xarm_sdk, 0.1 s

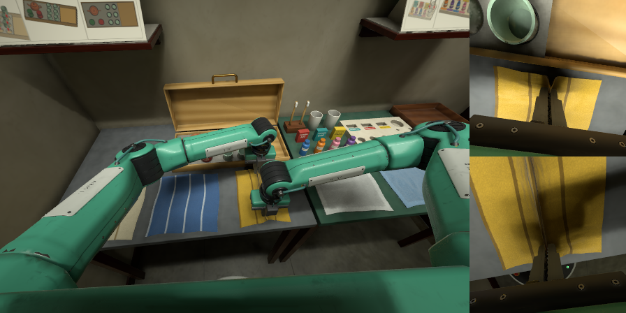R 389 -122 32, 1 0 -100, 3 -100 0, 2. L 570 -117 32, 0 0 -100, 3 -100 0, 2. Base. Head -3 49. Camera 131 -5 625, 66 -3 -75, -5 -100 0
right.set_servo_cartesian([389.5, -122.4, 31.5, 179.9, -0.4, 1.4])
right.set_gripper_position(18)
left.set_servo_cartesian([570.4, -117.5, 31.9, -179.9, 0.1, 1.7])
left.set_gripper_position(18)
base.move(0.0, 0.0, 0.0)
head.move(-2.8, 48.7)

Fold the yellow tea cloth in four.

right.set_servo_cartesian([388.9, -117.8, 56.3, 179.9, -0.3, 1.5])
right.set_gripper_position(24)
left.set_servo_cartesian([570.4, -113.0, 56.2, -179.9, 0.1, 1.7])
left.set_gripper_position(24)
base.move(-0.2, 0.1, 0.0)
